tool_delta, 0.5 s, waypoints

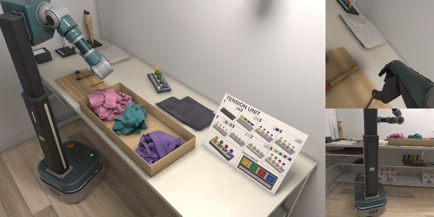R -464 934 1694, 0 100 -1, 52 1 86, 27, tips 15 18 124, 15 76 126, 7 43 74, -10 40 66, -21 39 59. Base. Camera 1827, 0 60 80, 100 0 0

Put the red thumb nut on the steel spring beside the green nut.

R618432539500501453500t500500500i501500500m500500500r500500500l500500499 B500500500
